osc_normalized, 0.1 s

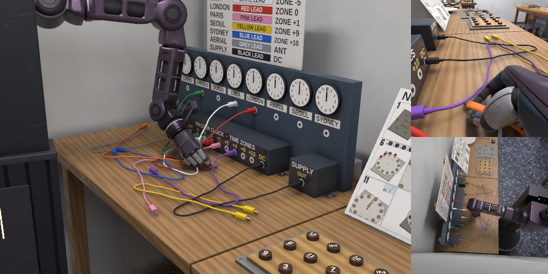R -82 -534 12, -18 -60 -78, -96 29 0, 3, tips 13 28 104, 13 51 105, 5 37 56, -8 34 50, -18 33 46. Base. Camera -1236 -51 492, 88 -36 -31, -38 -93 0

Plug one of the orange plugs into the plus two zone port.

[0.004, 0.011, 0.000, 0.000, 0.000, 0.000, 0.92, 0.001, -0.012, 0.000, 0.000, 0.013, 0.000, 0.001, 0.000, 0.008, 0.000, 0.000, 0.000, 0.000, -0.005, 0.010, 0.000, 0.000, 0.000]
